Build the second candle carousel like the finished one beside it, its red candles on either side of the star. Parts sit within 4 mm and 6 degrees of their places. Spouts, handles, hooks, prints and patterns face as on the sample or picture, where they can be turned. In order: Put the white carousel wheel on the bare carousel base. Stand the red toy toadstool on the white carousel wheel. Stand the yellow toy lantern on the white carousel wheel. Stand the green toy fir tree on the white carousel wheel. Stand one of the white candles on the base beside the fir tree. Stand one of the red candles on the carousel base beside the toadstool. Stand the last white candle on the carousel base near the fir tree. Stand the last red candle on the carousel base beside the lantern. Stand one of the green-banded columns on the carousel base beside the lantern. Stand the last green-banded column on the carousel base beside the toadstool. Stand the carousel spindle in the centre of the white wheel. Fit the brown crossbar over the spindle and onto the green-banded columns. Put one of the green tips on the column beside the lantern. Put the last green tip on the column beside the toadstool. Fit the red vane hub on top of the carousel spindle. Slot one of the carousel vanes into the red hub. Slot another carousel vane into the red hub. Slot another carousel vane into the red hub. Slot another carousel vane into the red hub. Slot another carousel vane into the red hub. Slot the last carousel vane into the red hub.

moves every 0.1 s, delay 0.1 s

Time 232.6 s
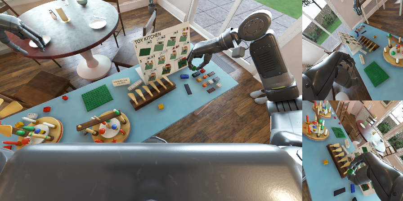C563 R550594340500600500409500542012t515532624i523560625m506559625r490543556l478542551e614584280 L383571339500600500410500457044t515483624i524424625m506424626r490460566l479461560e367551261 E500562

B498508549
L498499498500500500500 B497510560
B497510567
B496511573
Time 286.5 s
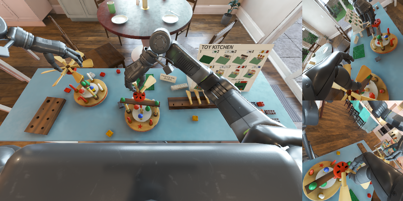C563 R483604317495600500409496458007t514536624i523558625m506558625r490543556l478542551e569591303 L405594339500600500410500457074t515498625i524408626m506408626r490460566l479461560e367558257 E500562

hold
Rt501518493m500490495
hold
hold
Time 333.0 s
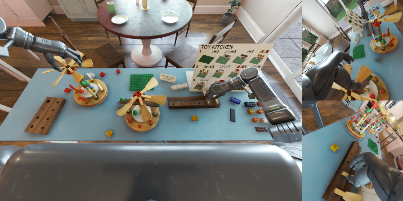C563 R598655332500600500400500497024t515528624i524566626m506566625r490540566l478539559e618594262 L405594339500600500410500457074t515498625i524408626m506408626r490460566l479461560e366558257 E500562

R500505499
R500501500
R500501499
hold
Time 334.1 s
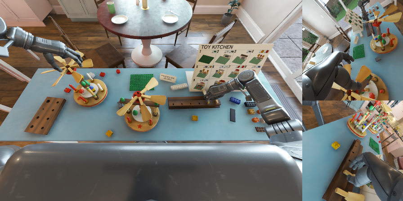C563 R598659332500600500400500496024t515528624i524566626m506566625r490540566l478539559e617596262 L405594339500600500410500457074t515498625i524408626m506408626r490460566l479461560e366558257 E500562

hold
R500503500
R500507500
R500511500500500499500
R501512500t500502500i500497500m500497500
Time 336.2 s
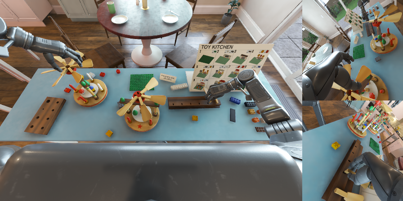C563 R597656332500600500400500495007t515534624i524556626m506556625r490540560l479540554e618595262 L405594339500600500410500457074t515498625i524408626m506408626r490460566l479461560e366558257 E500562

R483447497501496501500
R477450496501497501500
R472452496501497501500r499501499l500501498e506488502
R467456495500497501500e503490506
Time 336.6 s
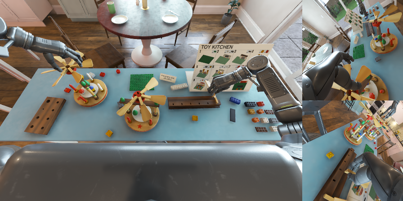C563 R591634331499600502400499491007t515534624i524556626m507556625r490541557l479541552e622589260 L405594339500600500410500457074t515498625i524408626m506408626r490460566l479461560e366558257 E500562

R463459494500497501500
R460463494500497501500m499491496r500502499
R457465494501497501500
R455469493501497501500
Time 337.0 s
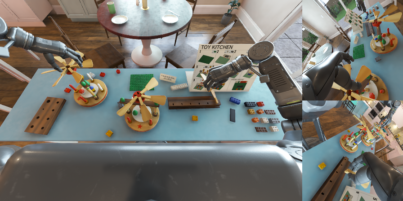C563 R575617329499600503401499486007t515534624i524556626m507556625r490542556l478542551e622586264 L405594339500600500410500457074t515498625i524408626m506408626r490460566l479461560e366559257 E500562

R454472493501497501500
R452475493501497502500
R450477493501497502500
R449480492500497501500
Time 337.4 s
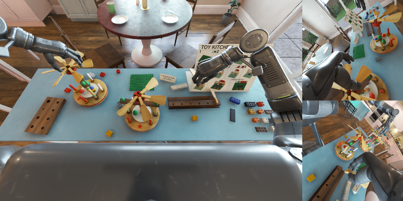C563 R556605326497600505402498482007t515534624i524556626m506557625r490543556l478542551e617588272 L405594339500600500410500457074t515498625i524408626m506408626r490460566l479461560e367559257 E500562

R449482492500497501500
R448484492501497501500
R448486492501497501500
R447488491501497502500
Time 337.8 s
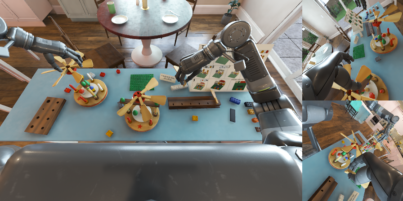C563 R534598323496600505403498477007t515534624i524556626m506557625r490543556l478542551e607590284 L405594339500600500410500457074t515498625i524408626m506408626r490460566l479461560e367559257 E500562

R447490491501497502500
R447493492501497502500
R447496492501497501500
R448500492501497501500
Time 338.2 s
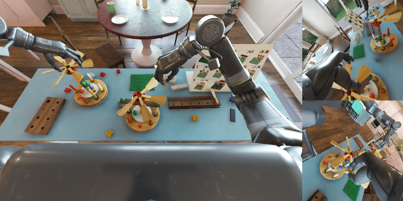C563 R511594319494600506404496473007t515534624i524556626m506557625r490543556l478542551e591590296 L405594339500600500410500457074t515498625i524408626m506408626r490460566l479461560e367558257 E500562

R449503491501497502500
R454509492501497502500t503520492i497488495
R463513493
R479515496501499501500
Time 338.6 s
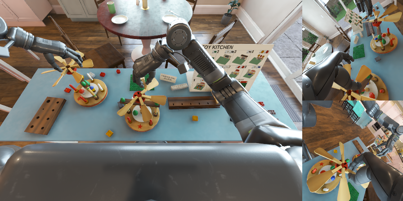C563 R490596316493600506405495469007t515534624i524556626m506557625r490543556l478542551e575591302 L405594339500600500410500457074t515498625i524408626m506408626r490460566l479461560e367559257 E500562

R491515497
R499510499
R501506499
hold
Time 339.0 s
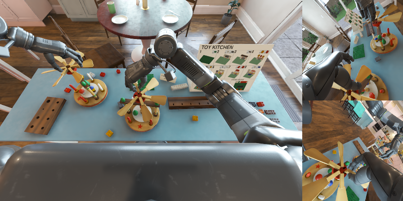C563 R484602315492599507406495468007t515534624i524555626m506557625r490543556l478542551e572594301 L405594339500600500410500457074t515498625i524408626m506408626r490460566l479461560e367559257 E500562

hold
hold
hold
hold
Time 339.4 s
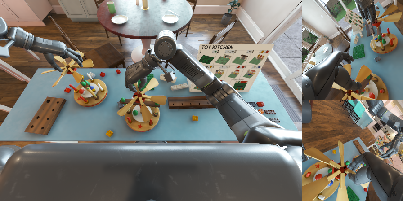C563 R484602315492599507406495468007t515534624i524555626m506557625r490543556l478542551e572595301 L405594339500600500410500457074t515498625i524408626m506408626r490460566l479461560e367559257 E500562

hold
hold
R502499499
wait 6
R501500499499502500500
R501500499498504500500
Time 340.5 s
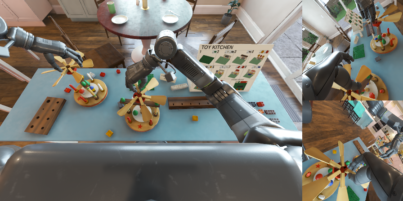C563 R484603315492599507405495468007t515534624i524555626m506557625r490543556l478542551e572595301 L405594339500600500410500457074t515498625i524408626m506408626r490460566l479461560e367559257 E500562

R501501500
R501502500
R501503499
R501503499
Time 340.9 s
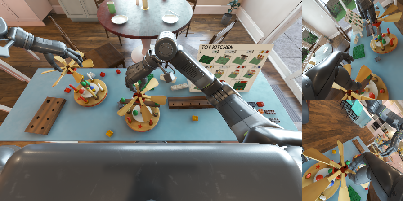C563 R484604315493600505404494471007t515534624i524555626m506557625r490543556l478542551e572595300 L405594339500600500410500457074t515498625i524408626m506408626r490460566l479461560e367559257 E500562

R501502499
R501502499
hold
hold
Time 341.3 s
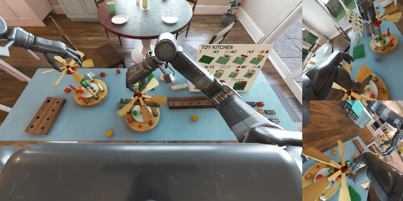C563 R484605315492600505404494471007t515534624i524555626m506557625r490543556l478542551e572596300 L405594339500600500410500457074t515498625i524408626m506408626r490460566l479461560e367559257 E500562

R501500499
Rt504520493
hold
R501501499
R501503500
R501505500
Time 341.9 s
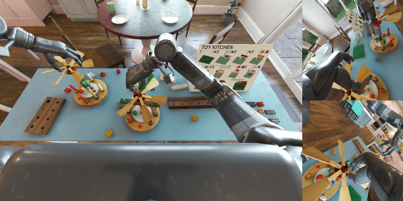C563 R484605315492600505404494471007t516534624i524555626m506556625r490543556l478542551e572596299 L405594339500600500410500457074t515498625i524408626m506408626r490460566l479461560e367559257 E500562

R501505499
R501505499
R501505499
R501504499
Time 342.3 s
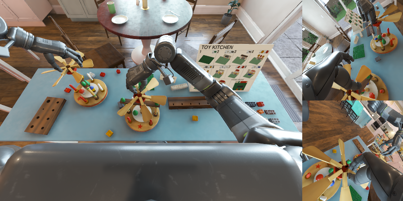C563 R484607316492600505404494471007t516534624i524555626m506556625r490543556l478542551e573597299 L405594339500600500410500457074t515498625i524408626m506408626r490460566l479461560e367559257 E500562

hold
hold
R501501498t502511497i499494498m500495498
R500499499t501500500i500499500m500499500
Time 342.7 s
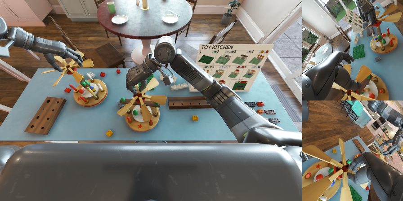C563 R483607316492600505404494471007t515534624i524555625m506556625r490543556l478542551e573597299 L405594339500600501410500457074t515498625i524408626m506408626r490460566l479461560e367559257 E500562

R500498502t500499500i500501500m500501500
R500498505500501500500t500499500i500502500m500502500
R501498504500506500500t500499500i500502500m500502500
R503498502500511500500t500498500i500503500m500503500
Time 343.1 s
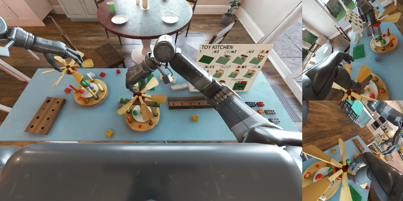C563 R483607317493600505404495473011t515531624i524557626m507558626r490543556l478542551e572596299 L405594339500600500410500457074t515498625i524408626m506408626r490460566l479461560e367559257 E500562

R506499500500516500500t500497500i500504500m500503500
R507499499500520500500i500503500
R508499499500524500500t500499500
R508499499500526500500e505511490
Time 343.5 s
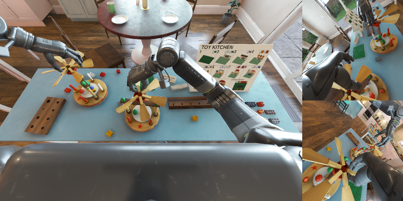C563 R485607318495600506400495497017t515529624i524561626m507562626r490543556l478542551e575598297 L405594339500600500410500457074t515498625i524408626m506408626r490460566l479461560e367559257 E500562

R508499498500528501500
R508499498501528500500
R508499497501527500500t500501500
R508499496500527500500
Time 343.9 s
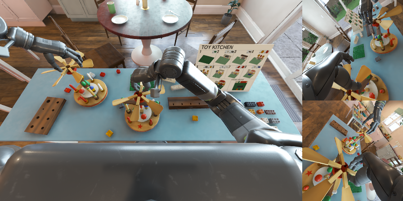C563 R488607317497600509407494536017t515529624i524561626m507562626r490543556l478542551e577602293 L405594339500600500410500457074t515498625i524408626m506408626r490460566l479461560e367559257 E500562

R507500496500525500500
R506499496500523500500
R505499496500518500500i500501500m500501500r500499501l500500501
R504499496500514500500
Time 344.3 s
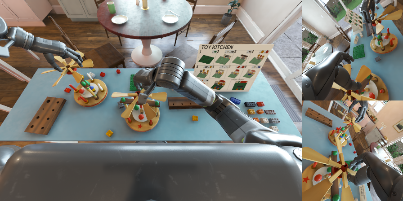C563 R491607316500600509425494566017t515530624i524561626m507562626r490543556l478542551e574605291 L405594339500600500410500457074t515498625i524408626m506408626r490460566l479461560e367559257 E500562

R503499497500508500500r500500501
hold
hold
hold
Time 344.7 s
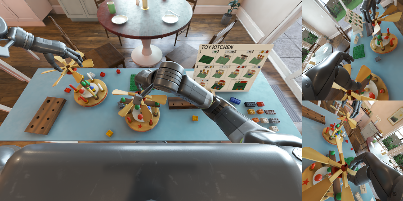C563 R492607315500600509432494573018t515530624i524562626m507563626r490543557l478542551e572606291 L405594339500600500410500457074t515498625i524408626m506408626r490460566l479461560e367559257 E500562

R501490500t500498500i499504500m500503500r500500502l500500501
R504482502500499500500r500498506l501497503e500485514
R516479508500497500500l500499503e517478515
R531483515499495500500r500500503l501499505e533481507
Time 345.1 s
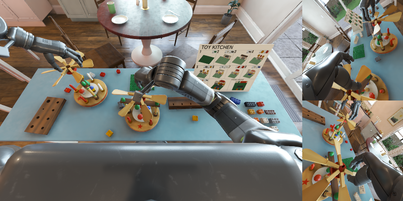C563 R492602316501600509431494572022t515528624i524565626m507566626r490541561l478540554e572604293 L405594339500600501410500457074t515498625i524408626m506408626r490460566l479461560e367559257 E500562

R544488520499493500500r500500502
R550494522499492500500r500500502l501499504
R553499523500491501500l500500502
R553502522500491501500r500500502
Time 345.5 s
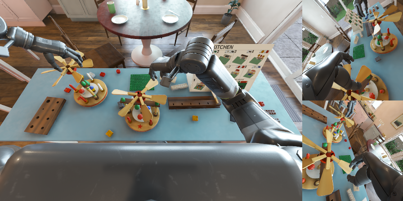C563 R510598325500600508424495565023t515528624i523566626m507566626r490541564l479539559e588597292 L405594339500600500410500457074t515498625i524408626m506408626r490460566l479461560e367558257 E500562

R553504520500491501500r500499501l500500501
R554506519499491501500r500499501
R554508516499491500500
R555509514500491500500
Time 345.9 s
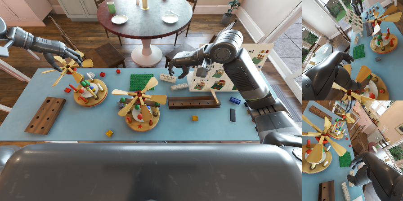C563 R532600334497600507416494554023t515528624i523566626m507566626r490540566l479539560e607593281 L405594339500600501410500457074t515498625i524408626m506408626r490460566l479461560e367558257 E500562

R556511512500491500500
R556513510500491500500
R556516507499491500500
R554517505499491500500e512495481
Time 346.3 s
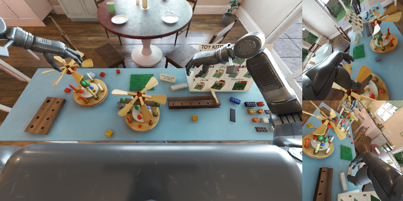C563 R555605339496600506410494543023t515528624i523566626m507566626r490540566l479539560e618588270 L405594339500600500410500457074t515498625i524408626m506408626r490460566l479461560e367558257 E500562

R554519503499491499500
R553522500499490499500
R553524498499490498500
R551526496499490498500
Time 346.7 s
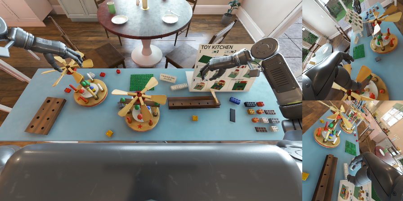C563 R577614340496600504405495531023t515528624i523566626m507566626r490540566l479539560e623586263 L405594339500600500410500457074t515498625i524408626m506408626r490460566l479461560e367559257 E500562

R548528495499491498500
R546532493499491498500
R543536492499491498500
R539539492500490498500
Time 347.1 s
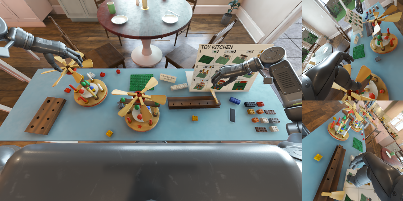C563 R597627338498600502402497518023t515528624i523566626m507566626r490540566l479539560e624586260 L405594339500600500410500457074t515498625i524408626m506408626r490460566l479461560e366559257 E500562

R533543493500490498500
R528546494499490498500
R521546495499491498500
R512540497500493499500
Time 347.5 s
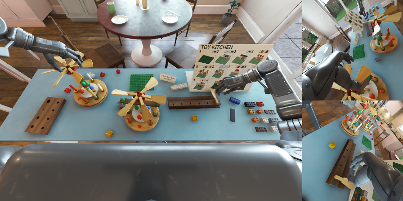C563 R611646335499600500400499504023t515528624i523566626m507566626r490540566l479539560e621589263 L405594339500600501410500457074t515498625i524408626m506408626r490460566l479461560e366559257 E500562

R505531498500495499500
R502522499500496499500
R501511500
R500506500
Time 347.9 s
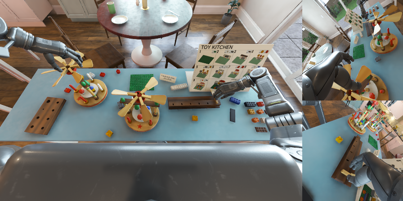C563 R613658334500600500400500497023t515528624i523566626m507566626r490540566l479539560e617592268 L405594339500600500410500457074t515498625i524408626m506408626r490460566l479461560e366559257 E500562

hold
R500500499
hold
hold
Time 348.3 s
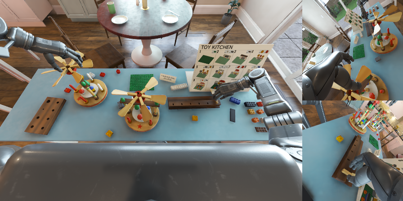C563 R613659334500600500400500497023t515528624i523566626m507566626r490540566l479539560e616593269 L405594339500600500410500457074t515498625i524408626m506408626r490460566l479461560e366559257 E500562

hold
hold
hold
R499500500
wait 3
R499503499
R499507499500499500500
